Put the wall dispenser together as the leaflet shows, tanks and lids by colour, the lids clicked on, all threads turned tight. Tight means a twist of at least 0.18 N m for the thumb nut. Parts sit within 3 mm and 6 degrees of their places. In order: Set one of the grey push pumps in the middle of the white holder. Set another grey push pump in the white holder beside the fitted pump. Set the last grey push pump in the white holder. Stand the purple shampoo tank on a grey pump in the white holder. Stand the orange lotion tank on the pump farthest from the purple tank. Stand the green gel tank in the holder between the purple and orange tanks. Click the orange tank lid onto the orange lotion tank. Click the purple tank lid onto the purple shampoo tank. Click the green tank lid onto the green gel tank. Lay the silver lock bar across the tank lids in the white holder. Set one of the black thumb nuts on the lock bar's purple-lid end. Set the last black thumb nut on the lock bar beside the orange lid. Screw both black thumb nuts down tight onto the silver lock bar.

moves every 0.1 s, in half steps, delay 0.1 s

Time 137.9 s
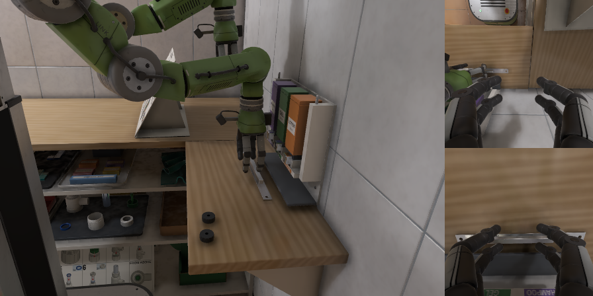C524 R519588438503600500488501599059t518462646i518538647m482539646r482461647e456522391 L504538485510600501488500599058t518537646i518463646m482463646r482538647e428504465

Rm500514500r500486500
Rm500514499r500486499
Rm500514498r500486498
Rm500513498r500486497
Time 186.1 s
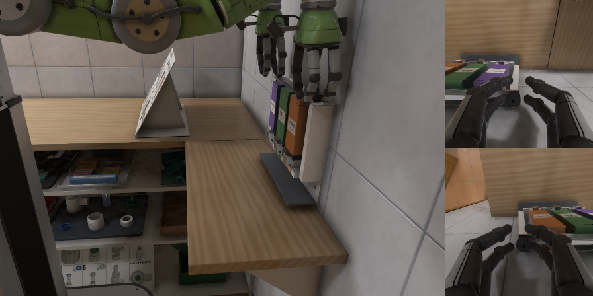C524 R544531395509600501488500599020t518482647i518518647m482527648r482483647e470499375 L532531464510599501488500599020t518518647i518482647m482472649r482517646e452493461

R482498530r500499500 L512500471m500512497
R473498507m500500501 L521498491m500501500r500497499
R468500500m500504501r500508498 L527498497m500496501r500491498
R468500500m500505501r500512497 L524498499m500494502r500488498
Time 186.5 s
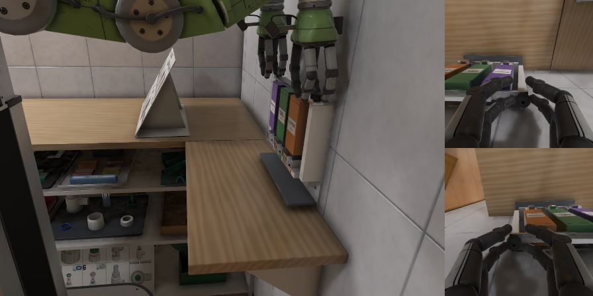C524 R542531399510600501488501599020t518482647i518518647m482513646r482473649e469499377 L534531460509600502487500599020t518518647i518482647m482487645r482527648e454491459

R480502481r500514496 L513500520m500496501r500486497
R497500461r500515496 L499500538r500486497
R512498471 L482498528
R519498490r500499500 L473498508r500501500
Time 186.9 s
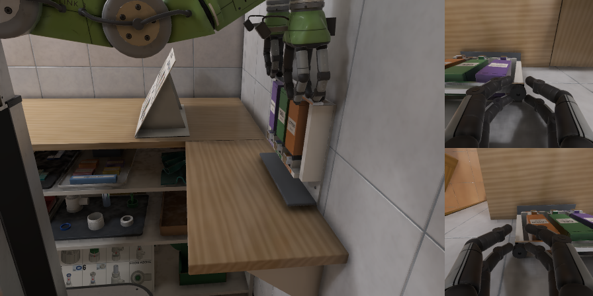C524 R539531395509600501488500599020t518482647i518518647m482520647r482484646e465500375 L537532464509600501487500599020t518518647i518482647m482481647r482516646e457491461

R527498497m500492498r500496501 L468500500m500507498r500504501
R527500493m500489498e518494502 L467500502m500512497r500505501e480514499
R517500492m500487497r500497501 L477500503m500514496
Rm500485496 Lm500516496
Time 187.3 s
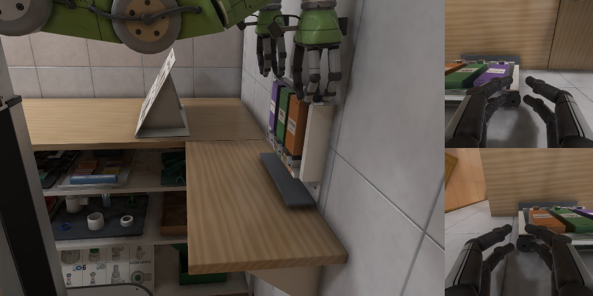C524 R544531395509600501488500599020t518482647i518518647m482527648r482483646e469499375 L532531465510600501488501599020t518518647i518482647m482472649r482516646e452493461

Rm500484496 Lm500517496
Rm500483495 L497500504m500518495
Rm500482495 Lm500519495
Rm500481494 Lm500519494
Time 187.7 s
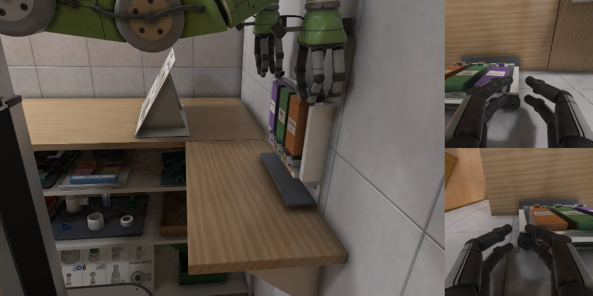C524 R545531395509600502488500599020t518482647i518518647m482525648r482482646e470498375 L531531464509600500488501599020t518518647i518482647m482475648r482518646e451493461

Rm500480494 Lm500520494
R496500512m500479493 L500498488m500521493
R493500535m500478493 L502500466m500522493
R484498530 L510498469m500519493
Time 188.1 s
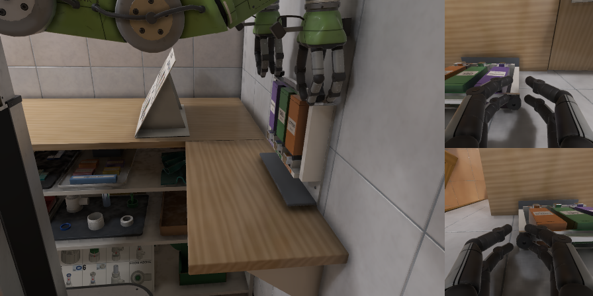C524 R545532396509600501488500599020t518482647i518518647m482520647r482482646e470498376 L531531463509600500488501599020t518518647i518482647m482479647r482518647e451493460

R474496511m500490496 L520496488
R468500500m500496498r500506499 L527496497m500506497r500494499
R464502501m500497499r500510498 L530496500m500504498r500489498
R474502484m500498499r500514497 L520498515m500504499r500486497
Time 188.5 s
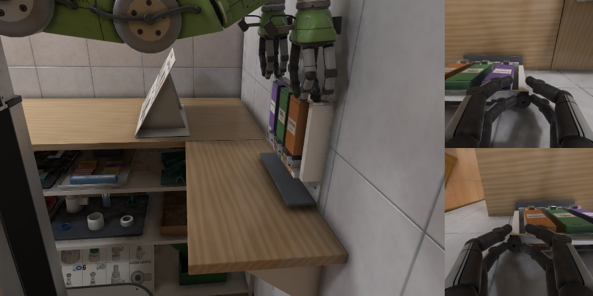C524 R542531399510600501488500599020t518482647i518518647m482510644r482472649e468499377 L534532460509600501487500599020t518518647i518482647m482490644r482528649e455492459

R489500462m500499500r500516496 L503498539m500501500r500485496
R507498463m500501500r500513496 L485498534m500498501r500489497
R520500483m500497499r500502499 L474500517m500502500r500499500
R529502494r500497501 L465504503m500508498r500504501
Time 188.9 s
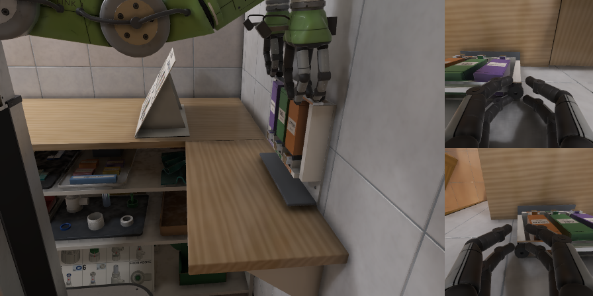C524 R539531395509600502487499599020t518482647i518518647m482521647r482486645e465500374 L537531464510599500488501599020t518518647i518482647m482480647r482514645e457491461

R531502492m500487497r500495502 L465504503
R521502509m500484496 L477504489m500517495
R506502533m500482496 L492504467m500519495
R488500533m500484496r500499500 L506502467m500516495
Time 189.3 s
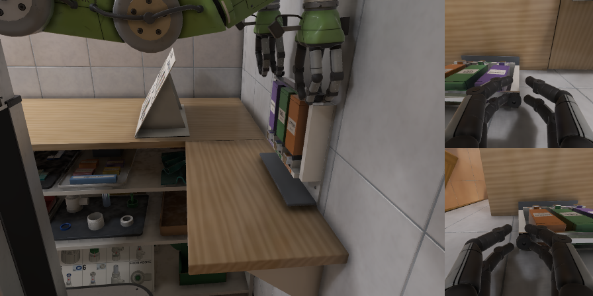C524 R544531396509600502488500599020t518482647i518518647m482523647r482483646e470499376 L531531463510599501488501599020t518518647i518482647m482477648r482517646e452493460

R476498511m500495499 L518498486m500509497r500499500
R467500502m500505502 L525498497m500501499
R466500501m500508502r500510497 L529498498m500499500r500489498
R476500487m500507502r500513497 L518500515m500499501r500487498
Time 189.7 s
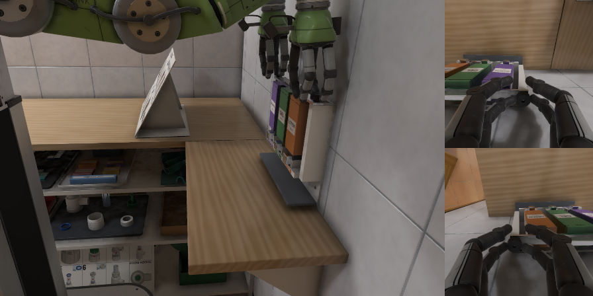C524 R541531399510600501488500599020t518482647i518518647m482512645r482472649e468500377 L534531460509600501487500599020t518518647i518482647m482489644r482527648e455491459

R493500463r500514497 L503500537m500496502r500486497
R509500465500500500500m500502500r500511497 L487498535m500494502r500489497
R518498488r500501500 L474498515m500498501r500499500
R525498497m500492498r500497501 L467502502m500504499r500503501
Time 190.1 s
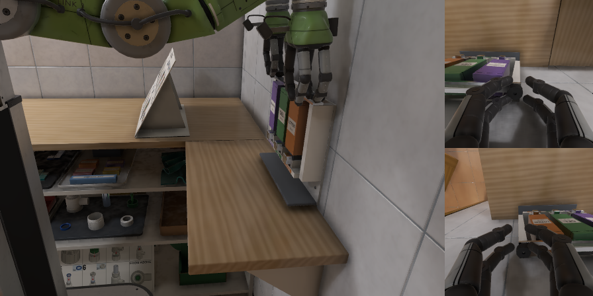C524 R539532394509600502488499599020t518482647i518518647m482525648r482485646e465500374 L537531465510600501488501599020t518518647i518482647m482478648r482514646e456491461

R529500498m500488498 L466504502m500509498r500505501
R519500511m500486497r500497501 L476504487m500513497
R503500535m500484496 L493502465m500515496
R487498535m500486496 L509500465m500513496
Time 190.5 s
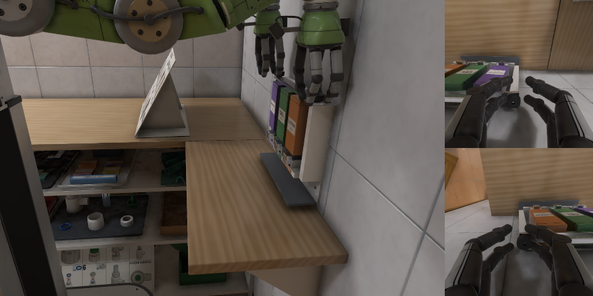C524 R545532396509600501488500599020t518482647i518518647m482521647r482483647e470499377 L531532463510600501488500599020t518518647i518482647m482479647r482518646e451493460

R476498513m500496499 L520498487m500503499
R469500502m500503501 L525498497m500497501r500493499
R466500501m500506502r500510497 L527498497r500489498e532498500
R476500487r500513497 L517500512r500488498
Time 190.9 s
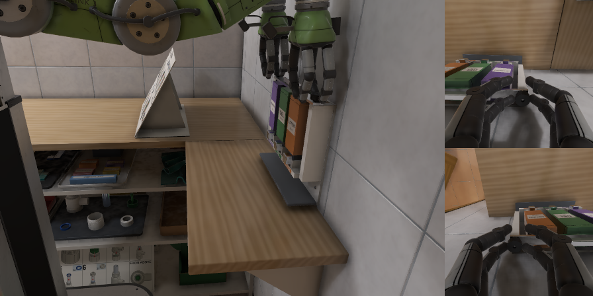C524 R541531399510599501489501599020t518482647i518518647m482514645r482473649e466501377 L535532460509600502487500599020t518518647i518482647m482484646r482527648e456491459

R493500463r500514496 L503500537r500487497
R509498465r500511497 L487498535r500490497
R518498486r500501500 L476496513r500499500
R525500497m500493498r500497501 L468500500r500503501
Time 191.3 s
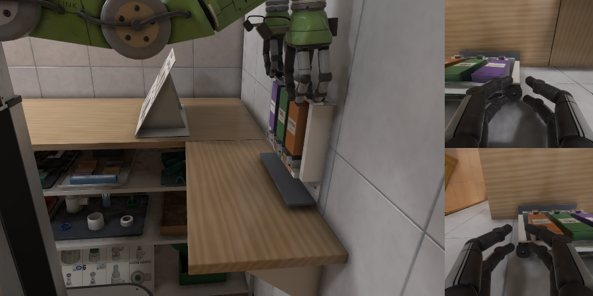C524 R539532394510600502488499599020t518482647i518518647m482525648r482486645e465501374 L537532465510600501487501599020t518518647i518482647m482476648r482514646e456492461

R529500496m500489498r500495502 L466500500m500511498
R519500511m500486497 L476500487m500515497r500503501
R503500535m500484497 L493502463m500516496
R487500535m500487497 L509500465m500514496
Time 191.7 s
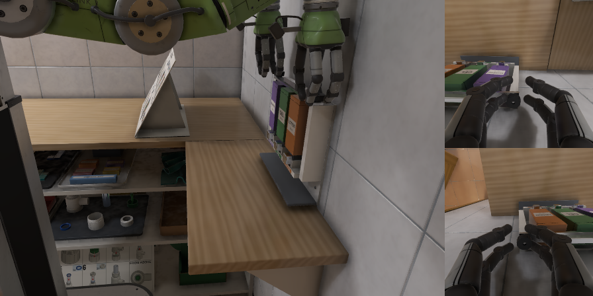C524 R544532395509600501488500599020t518482647i518518647m482524648r482482647e470499375 L531531464510599501488500599020t518518647i518482647m482475648r482517646e451493460

R476498511m500497499 L518498486m500503499
R468500500m500503501r500506498 L525498497m500497501r500493498
R466500501m500505501r500510497 L529500498m500495502r500490498
R478500487r500513497 L519500513m500496501r500488497
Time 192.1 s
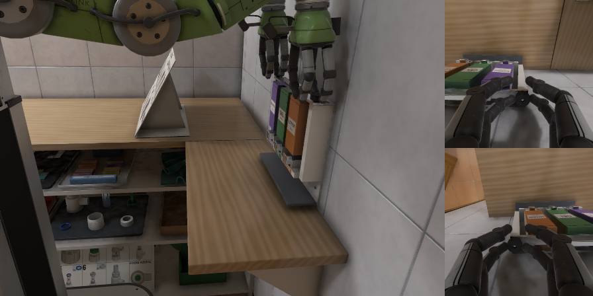C524 R541532399510599501488501599020t518482647i518518647m482514645r482473649e468500377 L534532460509600502487500599020t518518647i518482647m482486645r482527648e455492459

R493500463r500514496 L501500536r500487497
R506500467r500511497 L485498534r500490497
R518498486m500499500r500501500 L476498513r500499500
R525498497m500493499r500497501 L470500500r500503501
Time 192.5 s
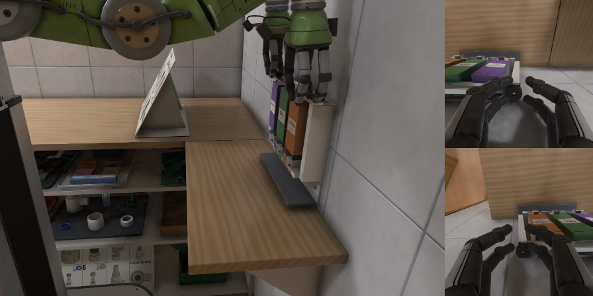C524 R539532395510600502488499599020t518482647i518518647m482524648r482486645e465501374 L536531465510600501488501599020t518518647i518482647m482476648r482515646e456491461

R529500496m500490498r500495502 L466502500m500511498r500504501
R519502511m500487497 L476502487m500514497r500503501
R501500534m500485497 L491500462m500517496
R486498532m500488497 L507498465m500515496
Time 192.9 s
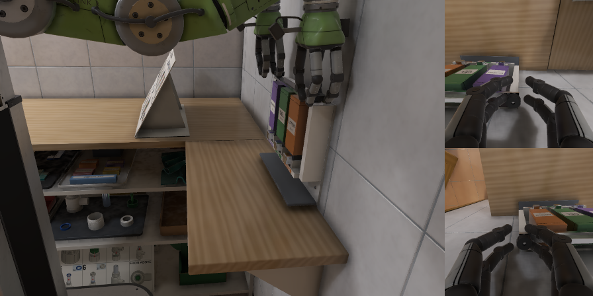C524 R545532396509600501488500599020t518482647i518518647m482524648r482482647e470500376 L531532464510600501488500599020t518518647i518482647m482475648r482517646e451493460

R476498511m500497499 L518498488m500504499
R469500502m500503501r500507498 L527498497m500497501r500493498
R467500502m500505501r500511497 L529498498m500494502r500490498
R478500487m500504501r500513496 L519498513m500495501r500488497
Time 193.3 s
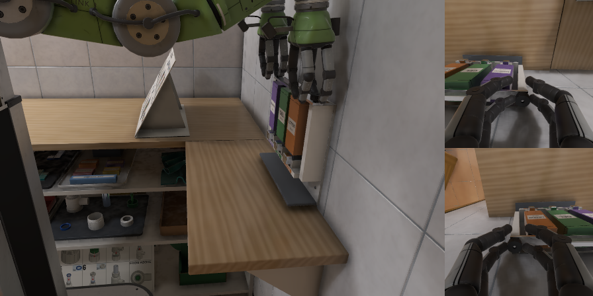C524 R541532399510599501488501599020t518482647i518518647m482514645r482473649e468501377 L534532460509600502487500599020t518518647i518482647m482486645r482527649e455491459

R491500462r500515496 L503498537r500486496
R506498467r500511497 L487498535m500499500r500489497
R518498486r500501500 L474498513r500499500
R525500497m500493499r500496501 L468500500m500507499r500504501
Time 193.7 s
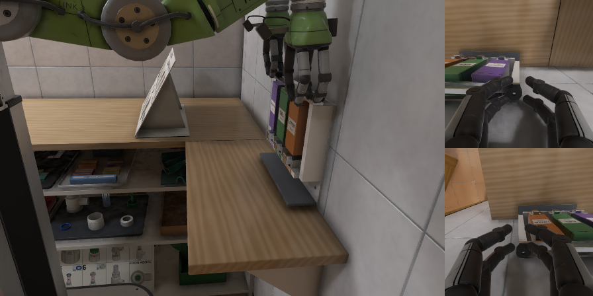C524 R540532394509600502488499599020t518482647i518518647m482525648r482487645e466501374 L536531465510600501487501599020t518518647i518482647m482474648r482513645e455491461

R531500496m500490498 L466502500m500511498
R521500511m500487497 L478502485m500515497
R506500533m500485497r500498501 L493502463m500517496
R488498533m500487497 L508500467m500514496
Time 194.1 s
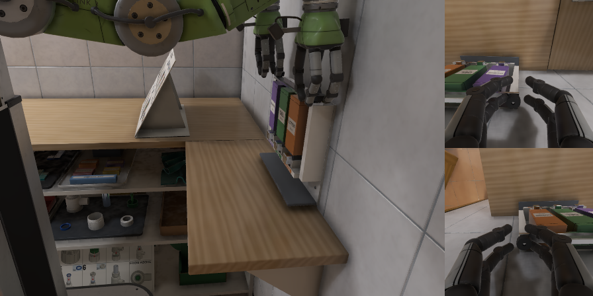C524 R544532397509600501488500599020t518482647i518518647m482521647r482483646e470500377 L531532463510600501488500599020t518518647i518482647m482479648r482518646e451492459

R476498513m500497499 L518498488m500503499r500499500
R467500502m500503501r500506499 L525498497m500497501r500494499
R466500501m500505501r500510498 L529498496m500495502r500490499
R476500487m500504501r500513497 L519498511m500496501r500488498
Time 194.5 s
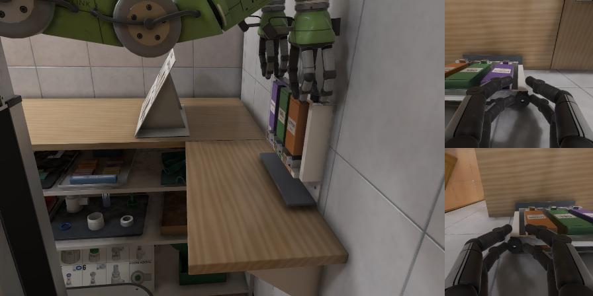C524 R540532399510599501488500599020t518482647i518518647m482515646r482472649e466501377 L535532460509600501487500599020t518518647i518482647m482485646r482527648e456491459

R493500463r500514496 L501498536r500487497
R507498465r500512496 L485498534r500489497
R518498486r500501500 L476498513r500499500
R527498497m500493499r500497501 L467500502r500503501
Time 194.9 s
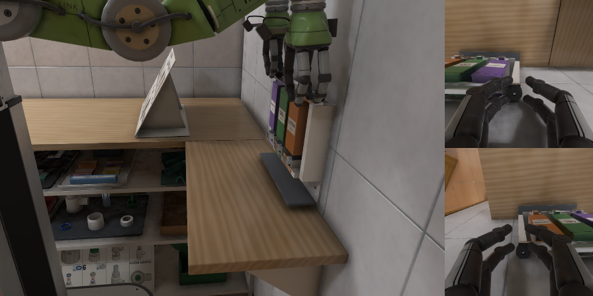C524 R540532394509600502488499599020t518482647i518518647m482526648r482487645e466501374 L536532465510600501487501599020t518518647i518482647m482474648r482514646e455491461

R531498496m500490498r500495502 L466502502m500511497r500505501
R521500511m500487497 L478502485m500515497
R503500535m500484496 L493500463m500517496
R488500533m500487496 L509500465m500514496
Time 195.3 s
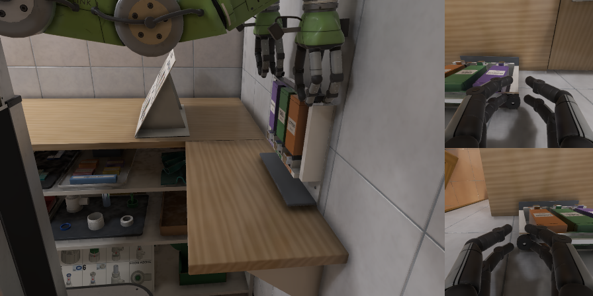C524 R544532396509600501488500599020t518482647i518518647m482524648r482483647e470500376 L531532464510599501488500599020t518518647i518482647m482475648r482518647e451492460

R476498511m500497500 L518498486m500503499
R467500502m500503501r500506498 L525498497m500497501r500494499
R465500503m500505502r500510497 L529498498m500495502r500490498
R482500498r500513497 L512498502m500496501r500488497
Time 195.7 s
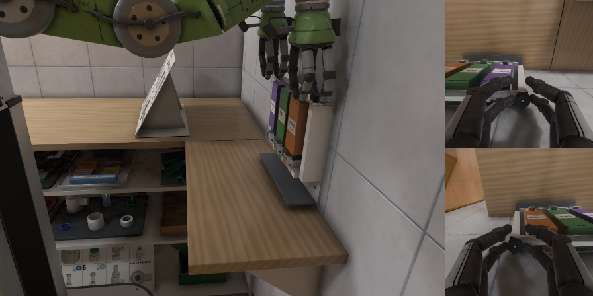C524 R540532399510599501488501599020t518482647i518518647m482515646r482473649e466502377 L535532460509600501487500599020t518518647i518482647m482485646r482527648e456490459

R508500485r500514496 L486498512r500486497
R516498484r500514496 L480498514r500486496
Rm500501500r500511497 L487498506r500488497
Lr500490497
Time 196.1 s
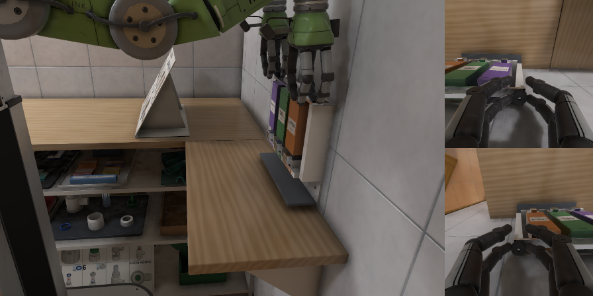C524 R541532397509600501489500599020t518482647i518518647m482520647r482481646e468501376 L534532462509600501487500599020t518518647i518482647m482480647r482519647e454491460

Rm500497499r500509497 Lr500491497
hold
R498498500m500496499 Lm500504499
hold
Rm500495499
Rr500508498 Lm500505499
Rm500494499
Rm500494498 Lm500506499
Rt500499500i500502500r500507497 Lt500501500i500499500m500505499
R500498498500488502500t500496500i500505500m500498498r500503498 L495498495500488502500t500505500i500495500m500501499r500496497
R500496498499470504500 L495498491499472506500r500497497
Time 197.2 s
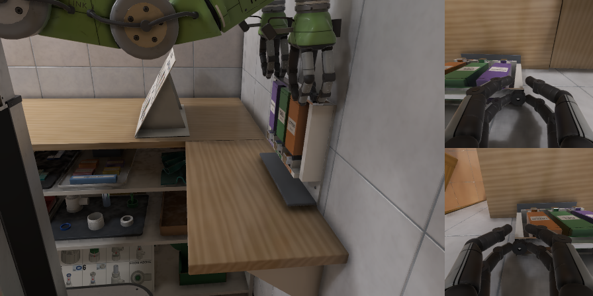C524 R541532397509600501489500599020t518482647i518518647m482520647r482482647e468501376 L534532462509600501487500599020t518518647i518482647m482480647r482518647e454491460

R503496496499460504500t500497500m500499499r500502498 L495498489499462504500t500503500
R503496494500458502500r500502498 L497498490500460502500m500501499r500498498
R501496494500456500500m500500499 L499498492500460500500m500500499
R499498494500458498500r500502499 L499498492500458500500r500498499
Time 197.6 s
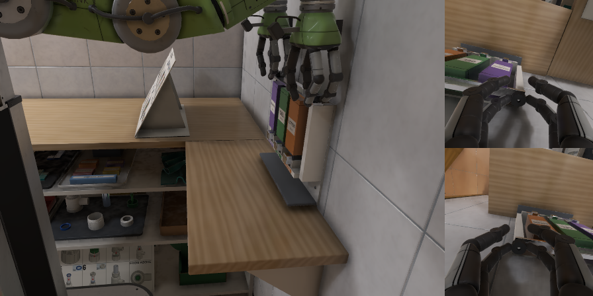C524 R542532396506600502464500593029t518478647i518522647m482520646r482480646e469498375 L534532461506600503464500593029t518523647i518477647m482479646r482520645e455488459

R499498494500458498500m500501500 L499498492500458500500m500499500
R501498494500458500500m500502501r500502500 L501498492498460500500r500499500
R501498496500470500500r500501500 L503498494498472498500m500499501
L500498498500488498500
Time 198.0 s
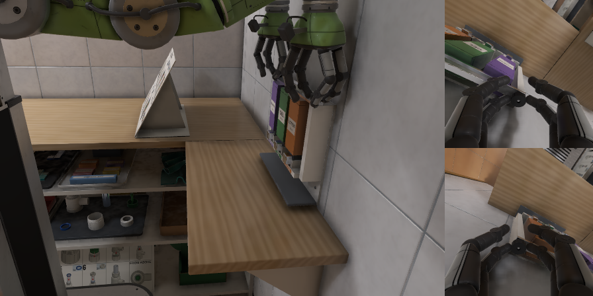C524 R543532395505600504437500578029t518478647i518523647m482521646r482479645e469497374 L534532460505600504438500578029t518523647i518477647m482479646r482520645e456486458

Rr500501501 Lr500499501
R496498499500500500500r500500501 L496498499500500500500
Lr500500501
L498500500t500499500i500502500m500503500
Lm500512497r500497500
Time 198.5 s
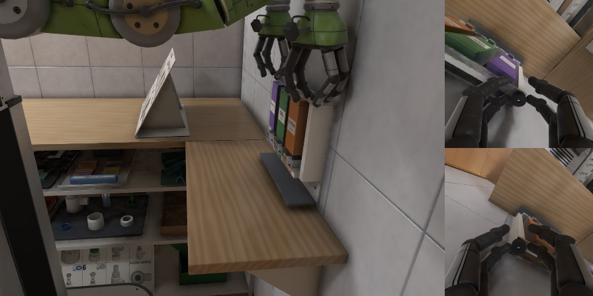C524 R543532394505600505433500574029t518478647i518523647m482522646r482478647e469497374 L535532459505600504433500574029t518522647i518477647m482478647r482521647e456485458

Lm500513496r500487496
Rr500500499 Lm500513496
Rr500499500 Lm500513495
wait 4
R498498500
hold
hold
Rt500501500i500499500m500494501r500506501
Rm500487496r500513496
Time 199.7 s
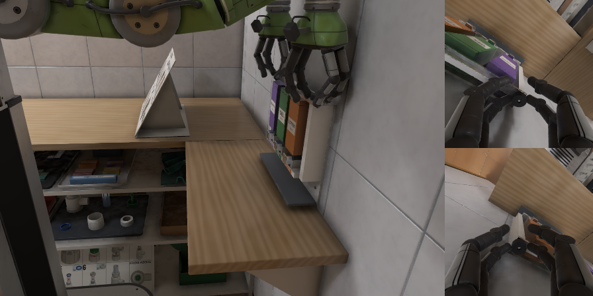C524 R543532394505600505433500574029t518478647i518523647m482522646r482478647e469496374 L535532459505600504433500575026t518522647i518479647m482482646r482520646e456485458

Rm500487496r500513496
Rm500487495r500513495
Rm500487495r500513495
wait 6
R498496502
hold
hold
R493496507500540500500 L493498507500540500500
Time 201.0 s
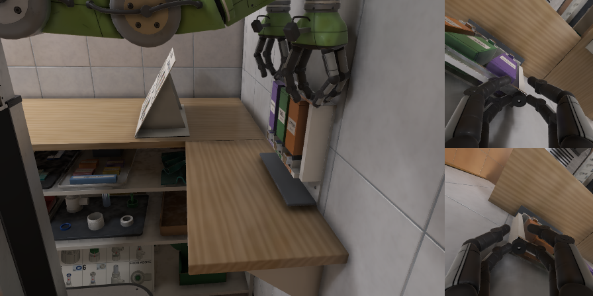C524 R543532394505600505433500574027t518479647i518522647m482519646r482481647e469496374 L535532459505600504433500575026t518522647i518479647m482482646r482520646e456485458

R490496513500582500500e495498509 L490498513500582500500
R492498517500598500500e492494511 L490498517500600500500e498524512
R494498517500598498500e499494506 L491498519500600500500e504526513
R496498518500600500500 L496498518500600500500
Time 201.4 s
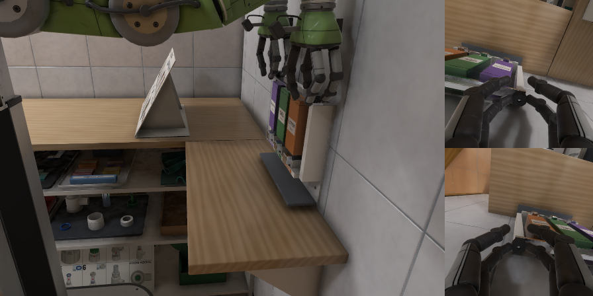C524 R542532397507600501482500598027t518479647i518522647m482518646r482480647e468496376 L534532462507600501483500599026t518522647i518479647m482482646r482520646e455490460

R498498516500596500500e512496516 L500498518500592500500e509506507
R501498510500560500500 L500498512500558500500
R499498504500522500500 L499498504500522500500
hold
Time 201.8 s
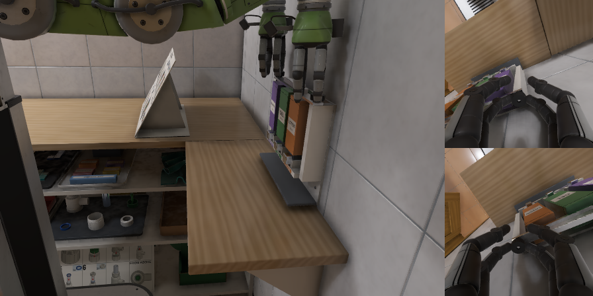C524 R542532399507600497534501594027t518479647i518522647m482518646r482480647e469496378 L534532464506600497534501594026t518522647i518479647m482482646r482520646e456491462

hold
hold
hold
R494498497502476500500t500502499i500497499m500499500r500503499 L496498497500476500500t500498500i500501500m500498501r500500501e501504496
R493498493502450500500t500506499i500492498m500494499r500508498 L495498493500452500500
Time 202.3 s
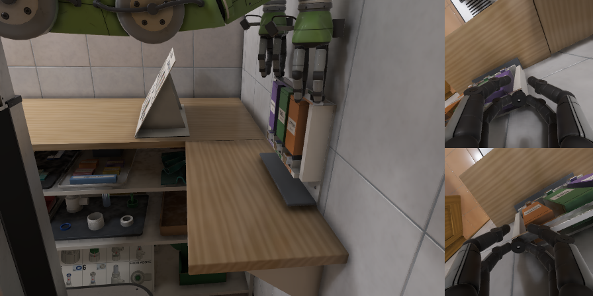C524 R543532399507600497536501593027t518479647i518522647m482518645r482480647e469496378 L534532464506600497536500593026t518522647i518479647m482482646r482520646e456491462

R493498491500440500500t500506498r500509497 L495498489500442500500m500498501
R495498489500440498500i500494498m500493498r500510497 L496500487500442500500
R497498490500440500500t500497501i500504502m500502501r500501500 L498500488500442500500r500499499
R499498490500440500500i500505502m500503501 L499500490500440500500
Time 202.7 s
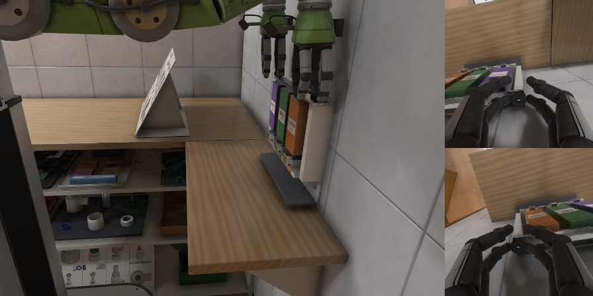C524 R542532398507600500497500600014t518484645i518515645m482518646r482479647e467495376 L534532463507600500498500600024t518520647i518480647m482479647r482521647e455490460

R499498490500440500500 L501498490500440500500m500501499
R499500490500440500500 L501498490500442500500
R501500492500440500500i500501500r500503499 L502498488500442500500
R503498492500446498500m500500499 L503498490500444500500r500498499
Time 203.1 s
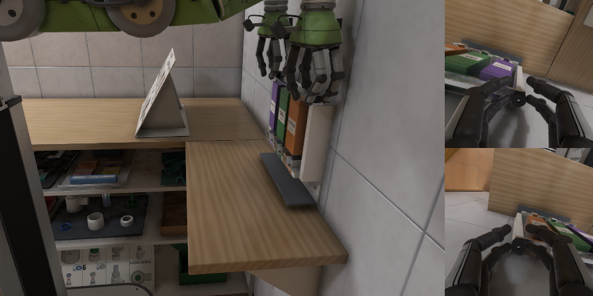C524 R542532396506600504455500589023t518481646i518519647m482520647r482478647e467493374 L534532461506600503455500589024t518520647i518480647m482480647r482521647e455487459

R501498494500466498500 L501498494500464498500
Rr500503499
L496498499
R496498501500500500500m500499500 Lr500497500
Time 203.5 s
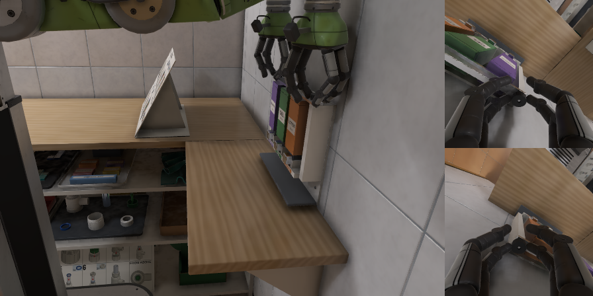C524 R543532395506600505433500574023t518480646i518520647m482521646r482480647e467492373 L535532459505600505433500574024t518520647i518480647m482480646r482521646e455485458

Rr500503499
Rt500501500i500499500m500498500r500501500 Lt500499500r500499500
Rt500503499i500496499m500497499r500505499 Lt500495498i500506498m500505498r500495498
Rt500506498i500491497m500492498r500510497 Lt500492498i500511497m500510497r500490497
R498498500t500508497i500488495m500489496r500513495 Lt500494498i500509497r500490497
Rt500505498i500491497m500490497r500512496
